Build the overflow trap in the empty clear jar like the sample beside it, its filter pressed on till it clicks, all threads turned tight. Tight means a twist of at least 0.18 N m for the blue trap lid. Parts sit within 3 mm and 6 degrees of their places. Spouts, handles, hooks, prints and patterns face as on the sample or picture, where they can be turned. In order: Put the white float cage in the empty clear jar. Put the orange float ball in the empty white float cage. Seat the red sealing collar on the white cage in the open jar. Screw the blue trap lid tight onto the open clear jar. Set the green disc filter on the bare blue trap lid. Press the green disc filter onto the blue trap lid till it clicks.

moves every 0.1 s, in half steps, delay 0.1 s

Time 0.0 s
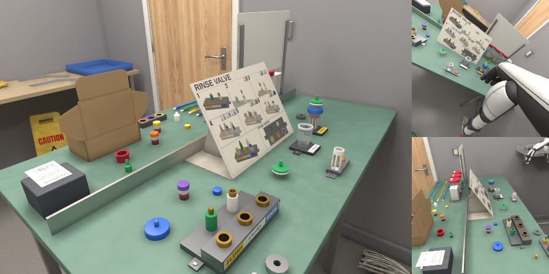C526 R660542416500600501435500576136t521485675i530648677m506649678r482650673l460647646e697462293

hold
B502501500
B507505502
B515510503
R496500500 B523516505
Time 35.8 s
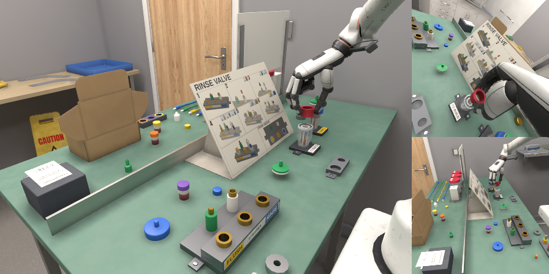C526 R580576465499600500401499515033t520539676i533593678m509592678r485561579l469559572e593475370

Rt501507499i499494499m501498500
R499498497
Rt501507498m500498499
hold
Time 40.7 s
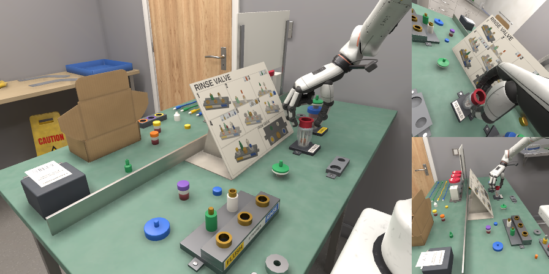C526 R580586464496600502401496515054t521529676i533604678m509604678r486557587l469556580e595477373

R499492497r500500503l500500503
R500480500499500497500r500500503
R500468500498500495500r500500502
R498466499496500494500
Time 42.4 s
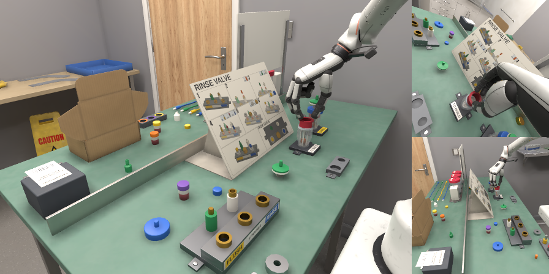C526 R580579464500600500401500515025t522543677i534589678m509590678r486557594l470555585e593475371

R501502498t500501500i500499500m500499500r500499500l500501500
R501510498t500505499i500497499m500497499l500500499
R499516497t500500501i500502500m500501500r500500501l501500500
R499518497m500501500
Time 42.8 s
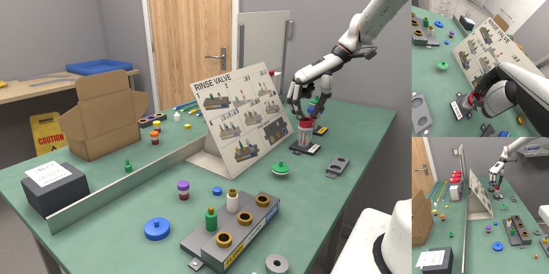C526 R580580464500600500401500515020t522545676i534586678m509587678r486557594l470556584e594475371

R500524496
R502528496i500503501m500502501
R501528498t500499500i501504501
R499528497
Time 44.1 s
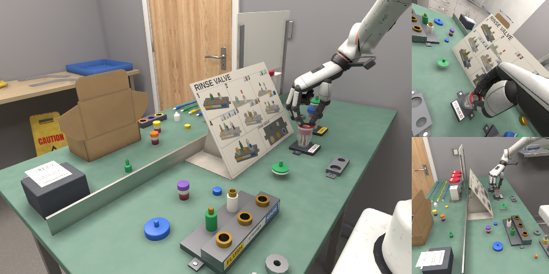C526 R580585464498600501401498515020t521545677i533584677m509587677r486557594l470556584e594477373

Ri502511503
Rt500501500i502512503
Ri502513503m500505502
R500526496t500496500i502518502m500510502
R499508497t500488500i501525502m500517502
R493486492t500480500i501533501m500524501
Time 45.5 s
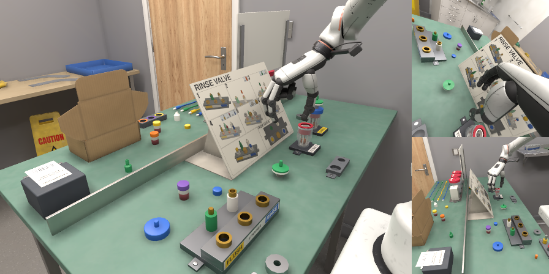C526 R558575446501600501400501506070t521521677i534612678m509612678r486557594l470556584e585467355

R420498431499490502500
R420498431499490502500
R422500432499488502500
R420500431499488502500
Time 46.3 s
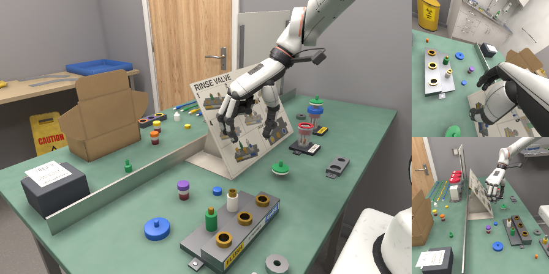C526 R523575416501600500401501489069t521521677i534611678m509612678r486557594l470556584e580462337

R421498434498490504500
R423498435498490504500
R423500435501488503500
R423504435501488503500
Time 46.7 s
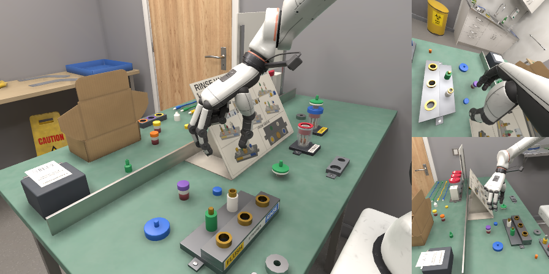C526 R505575401501600500402501481069t521521677i534611678m509612678r486557594l470556584e579462333

R421510434498490504500
R423518435498490504500
R426530439498490504500
R431542441498490504500
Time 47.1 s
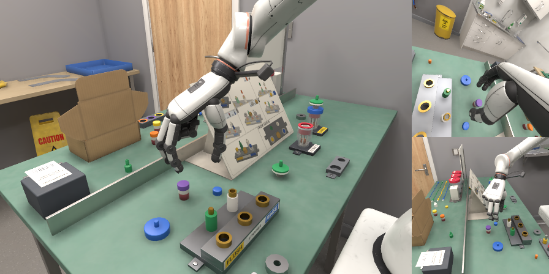C526 R487577386502600501404502472069t521521677i534611678m509612678r486557594l470556584e576462333

R437556447500490504500
R444562455500492504500
R459556466
R469544476500496504500
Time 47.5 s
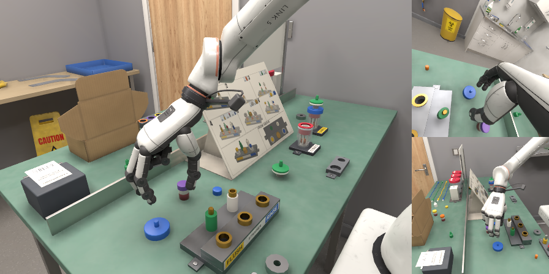C526 R473589374502600500406502465069t521521677i534611678m509612678r486557594l470556584e566464338

R484526488
R492512494
hold
hold
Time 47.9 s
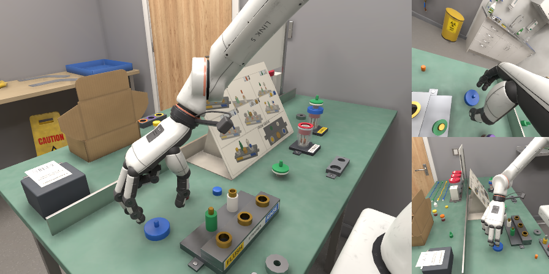C526 R468596371500600500407501463069t521521677i534611678m509612678r486557594l470556584e561466340

hold
hold
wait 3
R504500502
hold
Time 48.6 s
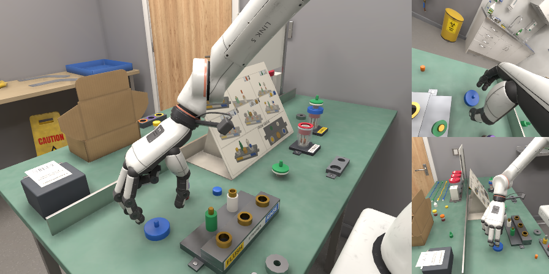C526 R468596371500600500407500464069t521521677i534611678m509612678r486557594l470556584e561466340

R504498502
hold
hold
R495514497
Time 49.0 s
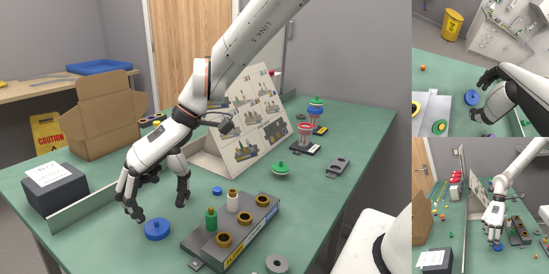C526 R468596371500600500407500464069t521521677i534611678m509612678r486557594l470556584e561466341

R487532494
R487540494
R493538496500500500500
R499530497
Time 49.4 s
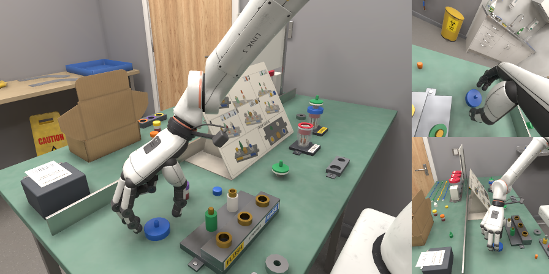C526 R466603370500600500407500463069t521521677i534611678m509612678r486557594l470556584e557467343

R503518499
R504508500
hold
hold
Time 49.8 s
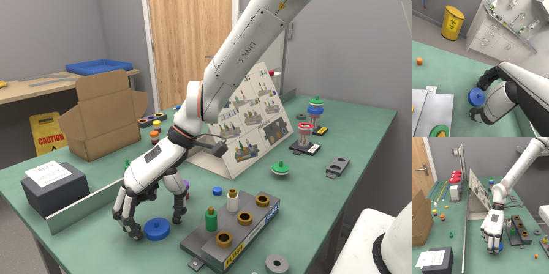C526 R466607370500600500407500463069t521521677i534611678m509612678r486557594l470556584e554469345

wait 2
Rt500505500i500494500m500494500
Rt500511500i500489500m500489500
Rt500511500i500489500m500489500
Rt500506499i499497499m500497499r500500499l500500499
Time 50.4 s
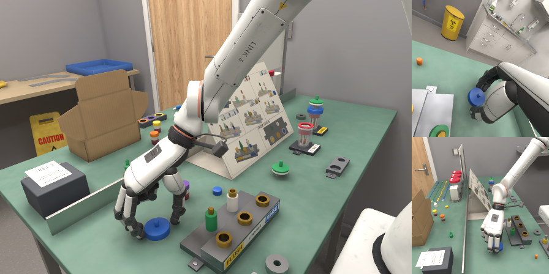C526 R466607370500600500407500464055t521528677i534604678m509604678r486557594l470556584e554469345

Rt501514497i499494498m500496498r500500496l500500497
Rt502524495i498489498m500492497l500500496
R502488501t502524495i499487498m500490497r500500496
R502470501t503525495i498484498m500488497r500500496l501501496
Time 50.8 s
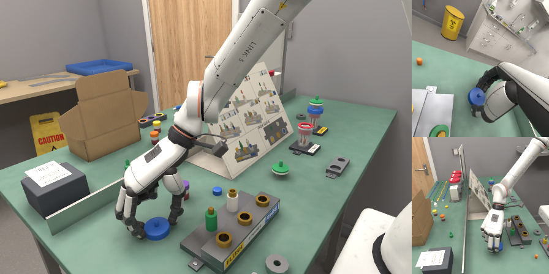C526 R466607370500600500407500464050t521532676i534604678m509602677r486557590l470556581e554469345

R510446507i498483497m500487497r500500496
R524426519t503526494r500500496l501501497
R537412529t502526494r499501496l500501497
R545410536
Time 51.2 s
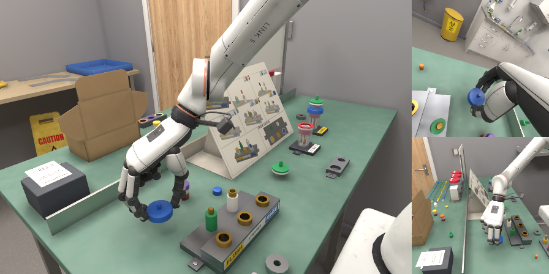C526 R469594373499600501407500464049t521531676i534603678m509600677r487557586l470557577e561466341

R552418544499498497500m499489497r499501496l500501497
R562430551
R570444557499498497500r500501497l500501497
R575460564
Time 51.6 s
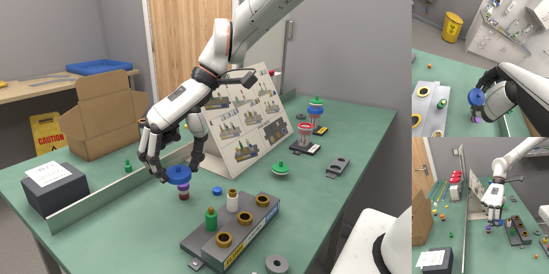C526 R481577383499600501407499463049t521531676i534603678m508600678r486558582l469558574e572463335

R580474569499498497500r500502498
R582486569
R582494569499498497500
R583498570499496497500r499502499
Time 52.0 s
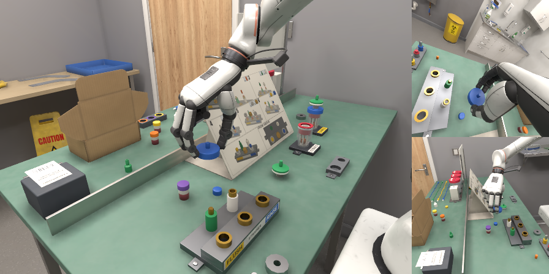C526 R498571397498600500408499462049t521531676i534603678m508600678r486559580l469559572e576462335

R583502570
R583502570500498496500
R584502569500498496500
R583500568
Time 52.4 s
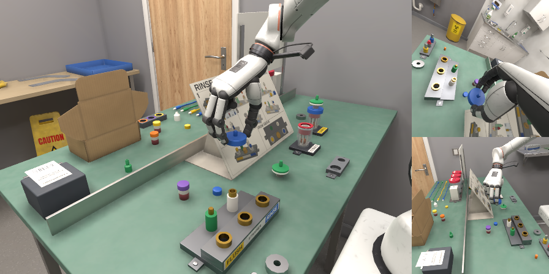C526 R516571413499600500408499460049t521531676i534603678m508600678r485561579l469559572e576463342

R582500569501498498500
R583502570
R582502569499498497500
R583502570
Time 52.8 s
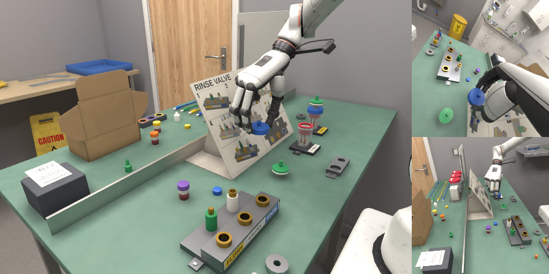C526 R534571428498600500409498459049t521531676i534603678m508600678r485561579l469559572e578466352

R582502569502498496500
R584500569502498496500
R583500568501498498500
R583502568501498498500
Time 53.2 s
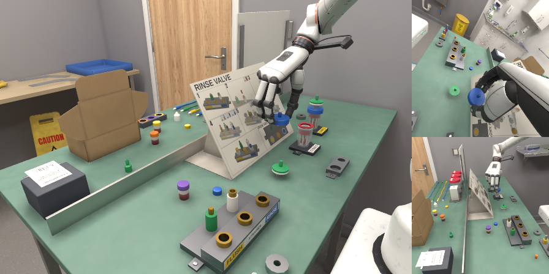C526 R553571443499600500410499457049t521531676i534603678m508600678r485561579l469559572e582471364

R583502568
R580502569501498498500
R574506561
R560510550
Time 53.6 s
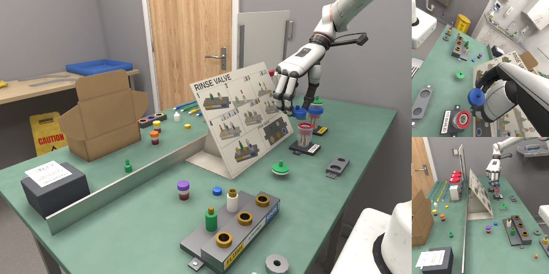C526 R570572458499600500410499456049t521531676i534603678m508600678r485561579l469559572e588479377

R543510535
R524510519
R510506507
hold
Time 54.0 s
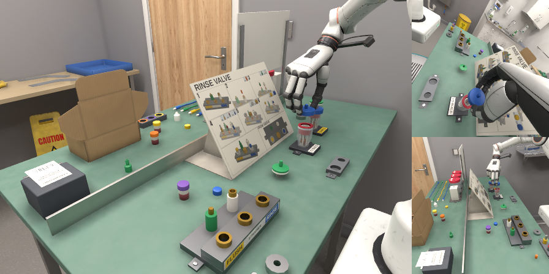C526 R578574465499600500410499456049t521531676i534603678m508600678r485561579l469559572e592486385

hold
hold
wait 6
R498498495
hold
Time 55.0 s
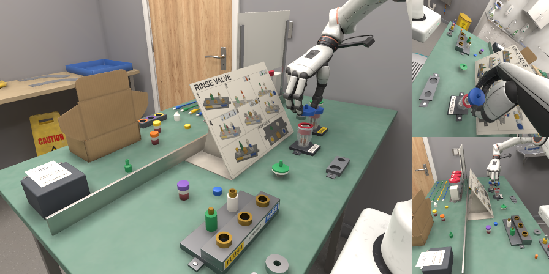C526 R579574465500600500410500456049t521531676i534603678m508600678r485561579l469559572e592486385

hold
Rt501526494
hold
R499500497
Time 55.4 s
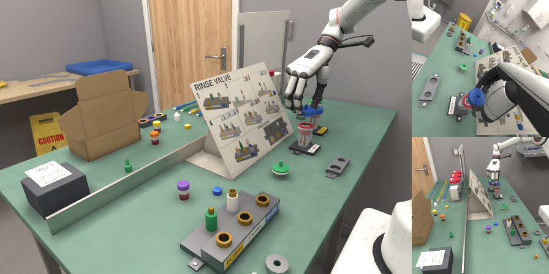C526 R578574465500600500410500456049t521531676i534603678m508600678r485561579l469559572e592486385

R498514495501500494500
R497528492501500489500
R497532492499500488500
R499530493501500489500
